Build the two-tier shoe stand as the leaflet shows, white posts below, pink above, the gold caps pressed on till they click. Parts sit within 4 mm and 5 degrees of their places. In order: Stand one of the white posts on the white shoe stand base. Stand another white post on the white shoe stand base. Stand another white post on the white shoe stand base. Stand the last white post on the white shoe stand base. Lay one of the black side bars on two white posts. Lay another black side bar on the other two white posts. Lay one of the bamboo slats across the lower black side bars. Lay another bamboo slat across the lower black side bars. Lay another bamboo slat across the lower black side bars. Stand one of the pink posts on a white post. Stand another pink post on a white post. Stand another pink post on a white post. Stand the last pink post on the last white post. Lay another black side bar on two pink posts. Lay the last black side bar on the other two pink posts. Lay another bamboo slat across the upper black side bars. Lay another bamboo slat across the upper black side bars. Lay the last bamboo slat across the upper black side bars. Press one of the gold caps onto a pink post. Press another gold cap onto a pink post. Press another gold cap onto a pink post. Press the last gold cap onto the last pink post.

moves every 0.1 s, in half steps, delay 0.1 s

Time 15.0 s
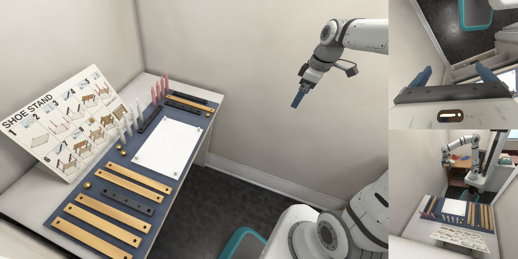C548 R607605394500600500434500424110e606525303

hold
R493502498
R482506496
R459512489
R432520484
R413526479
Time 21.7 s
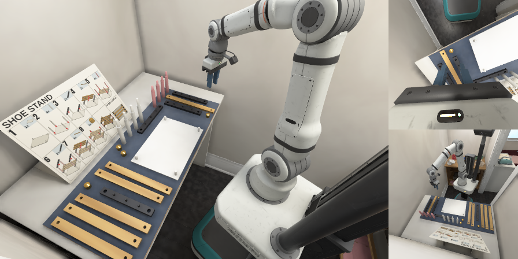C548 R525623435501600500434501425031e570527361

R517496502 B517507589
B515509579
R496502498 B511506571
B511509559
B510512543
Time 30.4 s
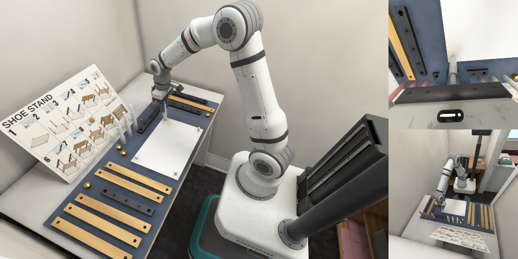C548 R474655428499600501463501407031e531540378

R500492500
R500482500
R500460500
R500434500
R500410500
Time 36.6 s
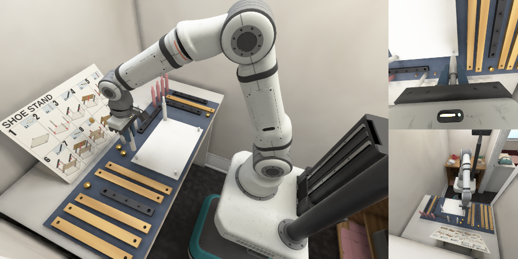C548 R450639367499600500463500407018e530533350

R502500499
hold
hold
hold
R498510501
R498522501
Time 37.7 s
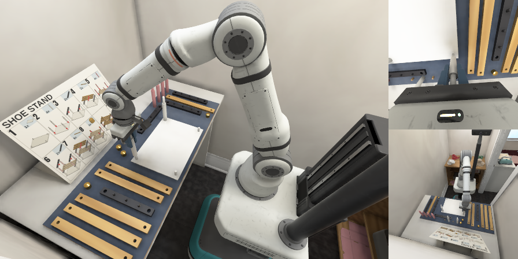C548 R450647367498600501463500407018e526535351

R500528500
R500528500
R500524500
R500514500
hold
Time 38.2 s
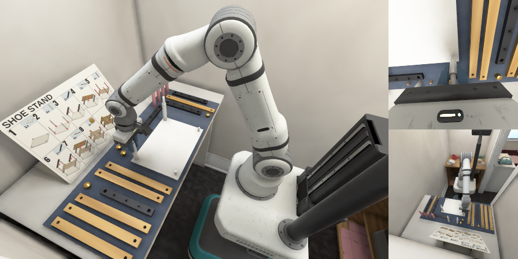C548 R450655367498600501463500407018e522538352

R500500500
hold
R500500500500500500513
hold
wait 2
R500498500
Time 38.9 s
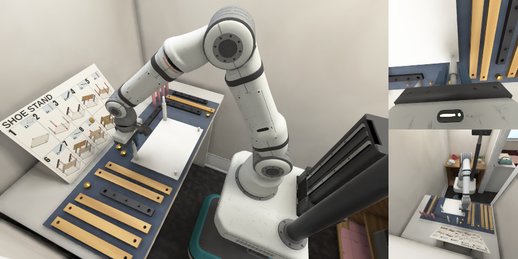C548 R450655367498600501463500407031e522538352

R500486500
R500470500
R501442502
R500418500
R500398500
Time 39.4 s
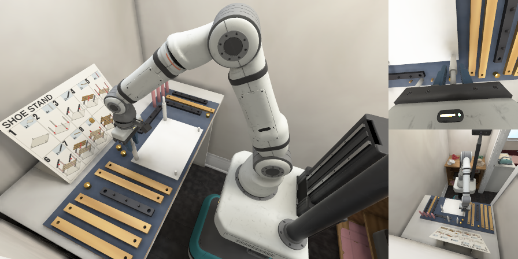C548 R450646367498600501463500407031e528534351

R497394500
R482412504
R465440507499500498500
R440478514
R423506522
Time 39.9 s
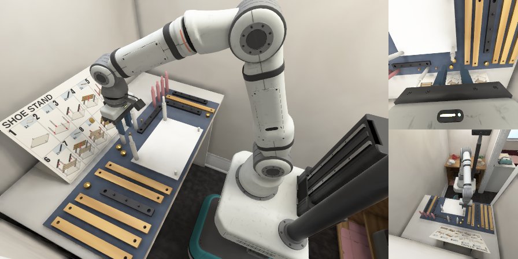C548 R447626368498600501463500407031e532532350

R425526541
R440532559
R469532577500500500500
R488528583
R499520567
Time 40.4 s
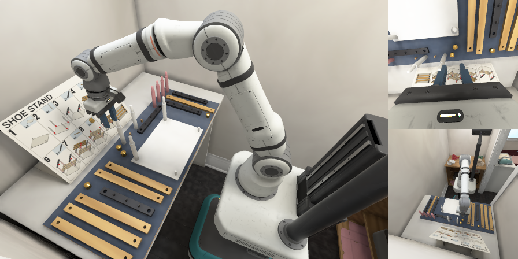C548 R431632382500600500463500407031e516543358

R500512543
R500506520
hold
hold
hold
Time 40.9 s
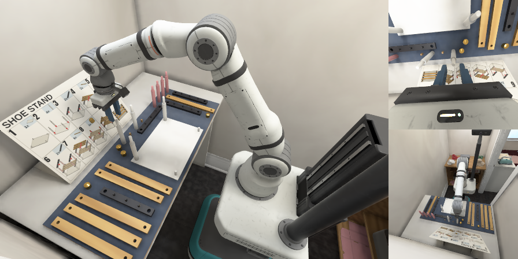C548 R431634390499600500463500407031e515544361

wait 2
R500512500
R502530499
R500554500
R500572500
R500580500
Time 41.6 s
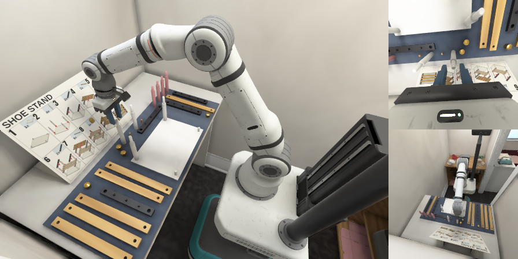C548 R431640390499600500463500407031e513545362

R500574500
R502552499
R502530499500500500481
R502514499
R500508500
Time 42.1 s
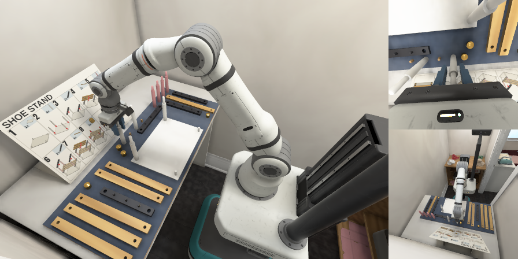C548 R431656390499600500463500407031e508550363

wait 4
R500500500500500500492
hold
hold
R500488500
R502472499
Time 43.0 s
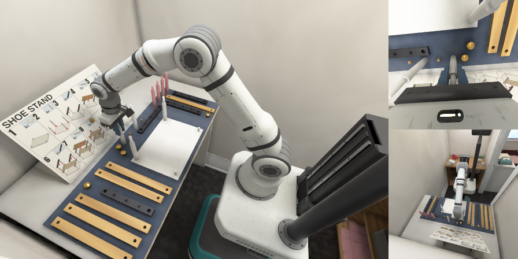C548 R431657390500600500463500407018e508550363

R504444499
R509424495
R523410484
R543412471
R564426458
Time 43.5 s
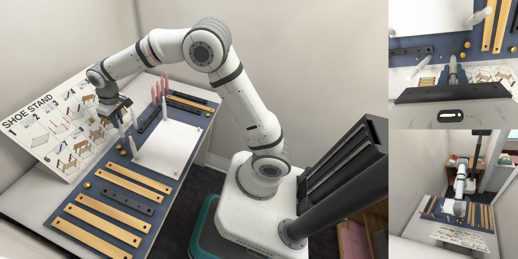C548 R434640388499600500463500407018e517542359

R578446450
R588466444
R593480440
R595492439
R593500440
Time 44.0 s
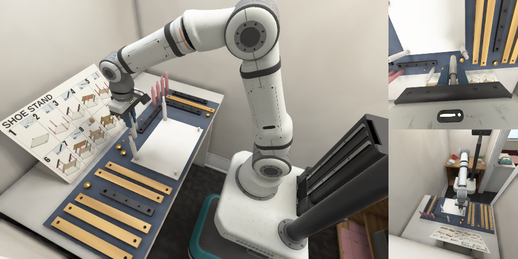C548 R455629374499600501463500407018e539530350

R593510440
R591518442
R590526440
R587530442
R581530447
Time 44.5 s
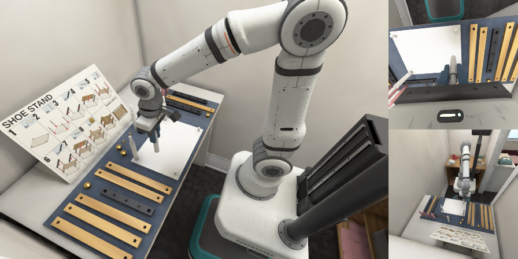C548 R479633359499600501462500407018e558525344

R571526455
R553520467
R532512480
R514506492
R505502496
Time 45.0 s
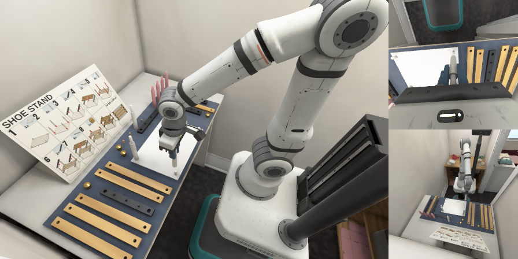C548 R492639350499600500463500407018e567524342

hold
hold
hold
R500510500
R500522500
R500534500
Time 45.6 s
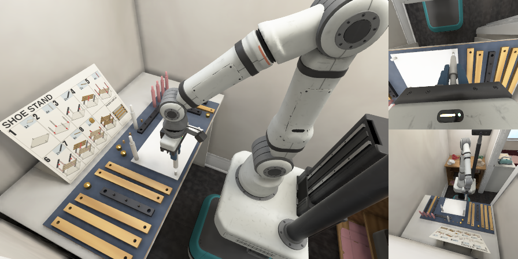C548 R493640350499600500463500407018e567524342

R500538500
R500536500
R500528500
R500526500
R500528500
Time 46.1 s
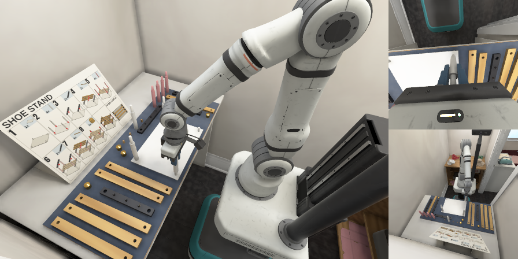C548 R493649350499600500463500407018e558525343

R500530500
R500526500
hold
R500504500
hold
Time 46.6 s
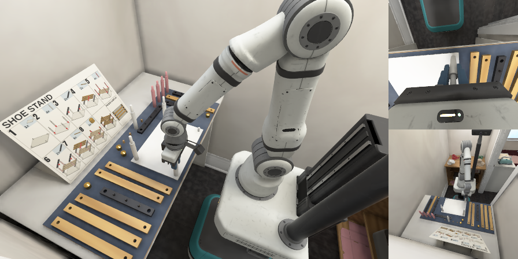C548 R493655350499600500462500407018e554525343

hold
R500500500500500500513
hold
hold
hold
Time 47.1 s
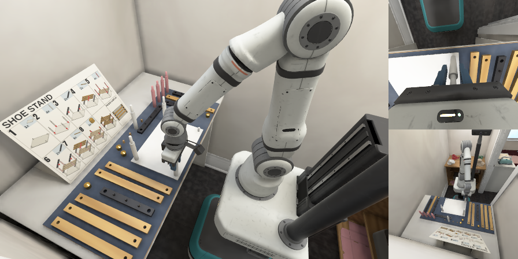C548 R493655350499600500463500407031e554525343

R500498500
R500488500
R500474500
R500446500
R500422500
R500404500
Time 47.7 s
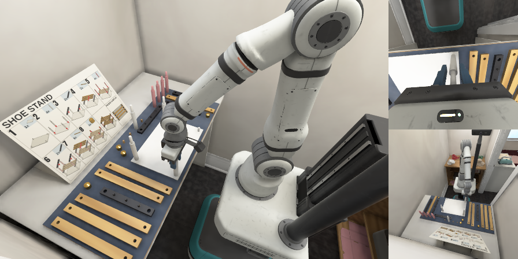C548 R493647350499600500463500407031e563524342

R500394500
R498390504
R495392509
R480402523
R465416540
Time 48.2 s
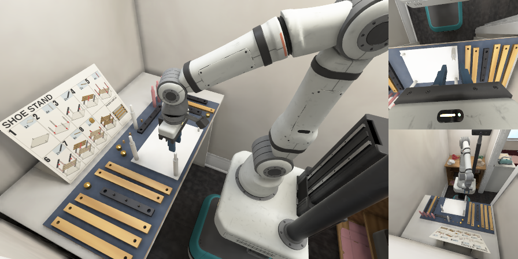C548 R492620351499600500463500407031e578524341

R448442561
R437468575
R431492584
R429506585
R429518585
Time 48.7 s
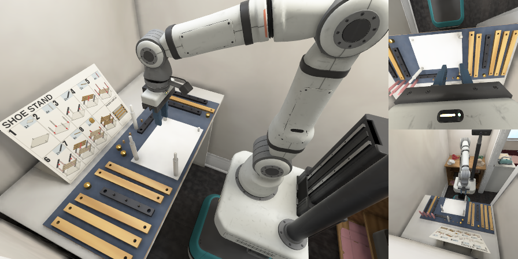C548 R478609368500600500463500407031e562524345

R429526585
R430534582
R431540581
R435546579
R436550578
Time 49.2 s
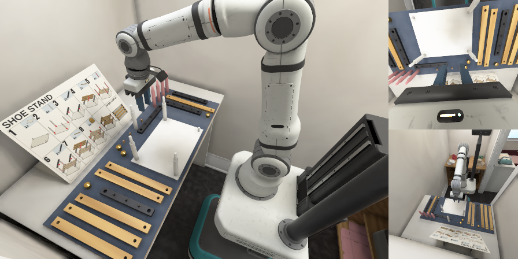C548 R460617389500600500463500407031e540530356

R437554575
R438556574
R443552570
R449546562
R463532544
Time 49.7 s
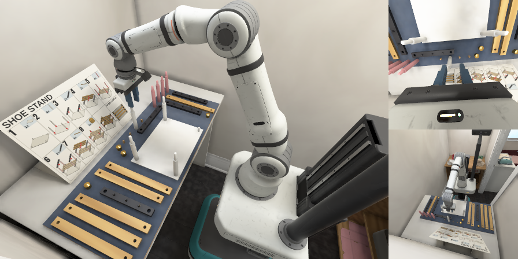C548 R445630408500600500463500407031e521542368

R477520526
R490508510
hold
hold
R500498500
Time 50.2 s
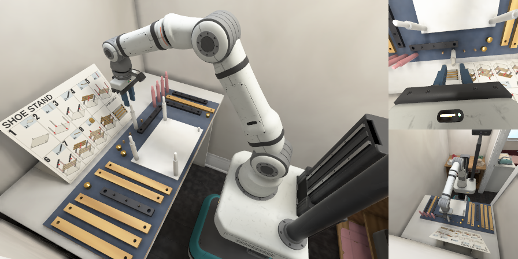C548 R441634413499600500463500407031e518545371

hold
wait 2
R502514499
R502530499
R500554500
R500572500
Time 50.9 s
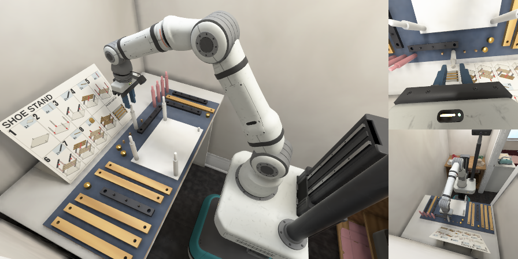C548 R441640413499600500463500407031e517546372

R500580500
R500572500
R500552500
R500532500500500500481
R500516500
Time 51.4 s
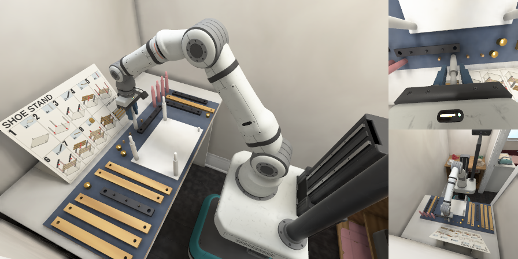C548 R441656413500600500463500407031e512551374

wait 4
R500500500500500500492
hold
hold
R502488499
R502472499
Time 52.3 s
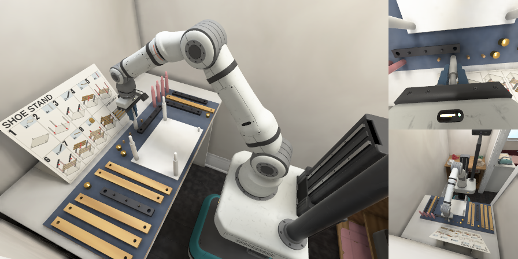C548 R441656413500600500463500407018e512551374

R504448499
R513430500
R534430499
R559442497
R583466496
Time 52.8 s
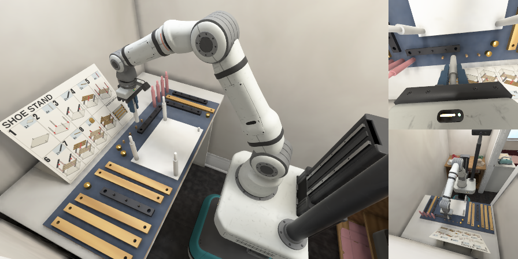C548 R447641413499600500463500407018e521543371

R602484497
R610496495
R612498497
R610498495
R610498495
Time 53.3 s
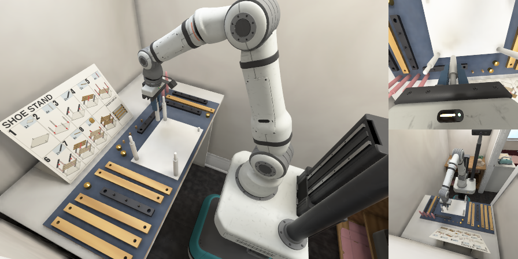C548 R474639412499600500463500407018e539532365

R612498494
R613498496
R610498495
R609500496
R600500495
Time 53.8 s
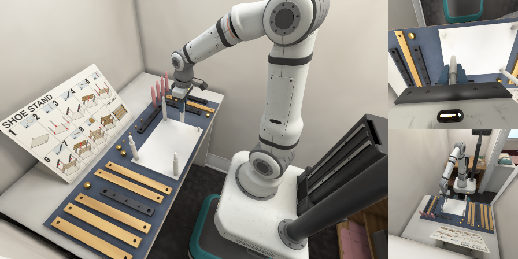C548 R503639411499600500463500407018e557526357

R589498497
R564498498
R540500499
R517500499
hold
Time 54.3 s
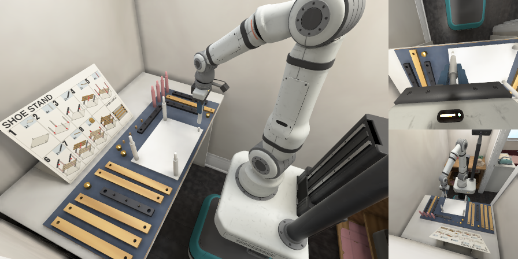C548 R517639410500600500463500407018e564524352

hold
hold
R500500500
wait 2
R501510502
R501522502
R498534501
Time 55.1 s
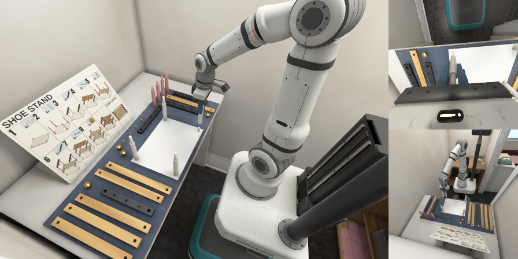C548 R518640410500600500463500407018e563525353

R498540501
R500536500
R500528500
R500526500
R500528500
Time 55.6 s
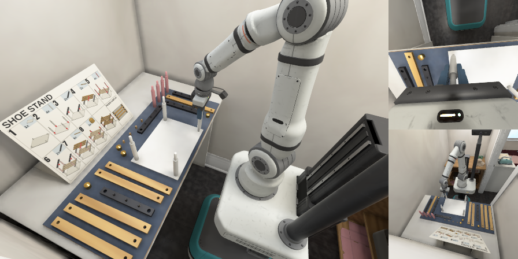C548 R517648411500600500463500407018e560526357

R500528500
R502524499
R502516499
hold
hold
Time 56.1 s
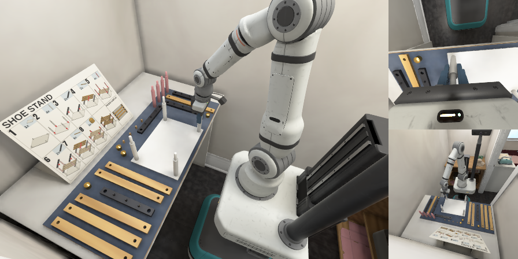C548 R517655411500600500462500407018e556527361

R500500500500500500516
hold
hold
hold
R500500500
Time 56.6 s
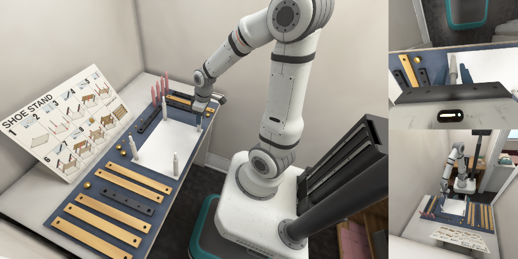C548 R517655411500600500462500407034e556527361

hold
R500498500
R500486500
R500470500
R500442500
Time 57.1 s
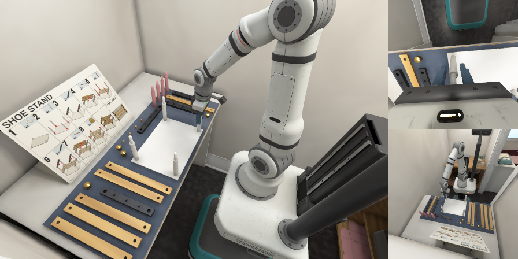C548 R517652411500600500462500407034e558526359

R500418500
R500398500
R497390500
R484394499
R470408498499498498500
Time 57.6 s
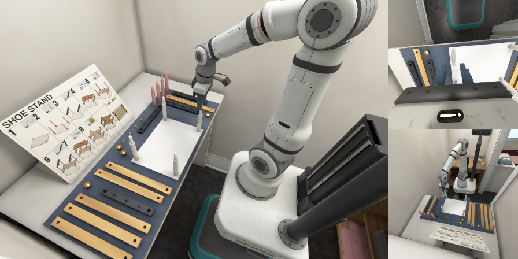C548 R516627410499600501463500407034e568524346

R463438498499486498500
R463466498500472500500
R460486498500462500500
R455492497500460500500
R448498498500460500500
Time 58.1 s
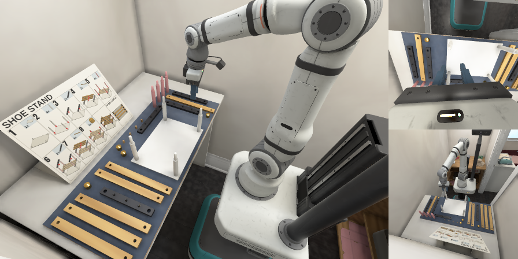C548 R506617410500600501486501401034e567524347

R445504497500460500500
R443508499500460500500
R443512501498462501500
R442512504498462501500
R442512507500462500500
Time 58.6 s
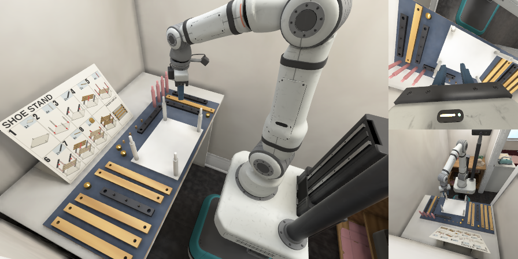C548 R492619410500600500520500402034e558525354

R445510510501460502500
R447512513501460502500
R449510519500462500500
R449510522500462500500
R450512526498460501500
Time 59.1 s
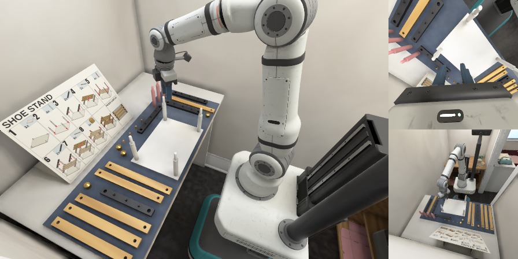C548 R478622414500600500553500415034e547529361

R452512530500460503500
R453512534501462502500
R453512534500462500500
R456516532500460500500
R461520531500460500500
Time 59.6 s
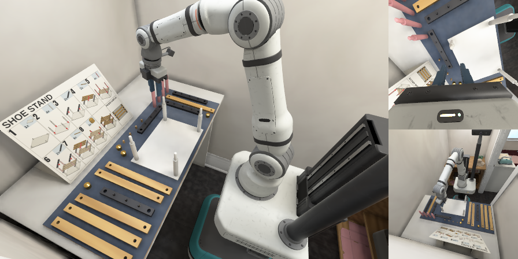C548 R466626422500600500579500439034e536535369

R467524529501462502500
R470532526501464502500
R470554526501474502500
R468578525500484500500
R478600517
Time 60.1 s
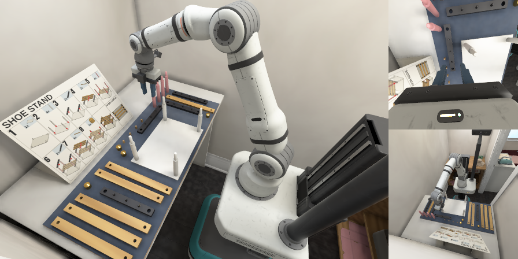C548 R457638429500600500592500462034e526542377

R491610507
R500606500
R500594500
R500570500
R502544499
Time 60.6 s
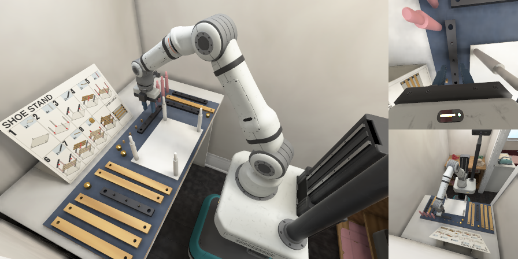C548 R456663430500600500593500462034e517551383

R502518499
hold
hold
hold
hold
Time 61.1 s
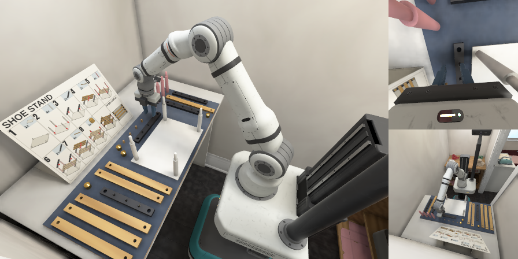C548 R456665430500600500593500462034e516552384

R500500500
hold
R500492500
R500480500
R500458500
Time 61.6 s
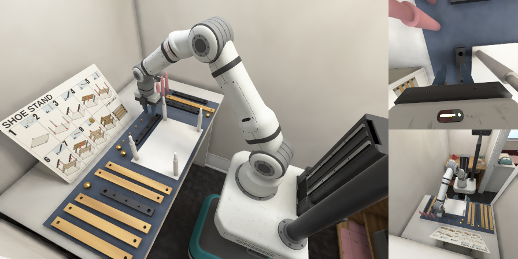C548 R456663430500600500593500462034e517551383

R500436500
R500424497
R501430492
R499454483
R498482474
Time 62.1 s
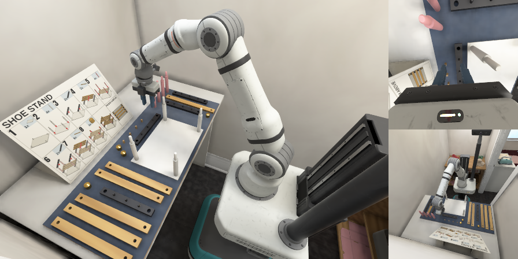C548 R456649429499600500593501462034e521546379

R498520461500502500500
R496548452
R496566450
R497570457
R498560471
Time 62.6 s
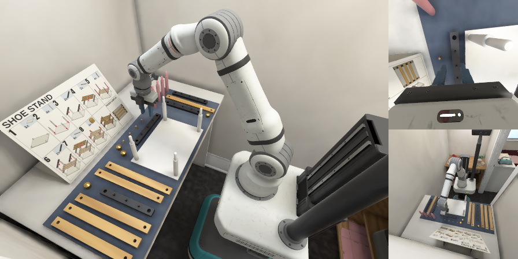C548 R455657418499600500592501461034e520545376

R500542487
R500520497
hold
hold
R500500500
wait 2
R499508493
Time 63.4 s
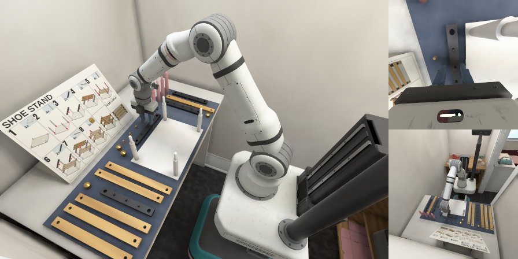C548 R455665415499600500592501461034e517548376

R499518486
R499530483
R499534486
R501530492
R500522497500500500485
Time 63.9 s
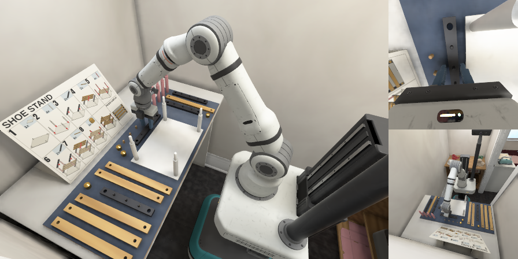C548 R455671412499600500592501461034e514550376

R500512500
R500506500
hold
hold
hold
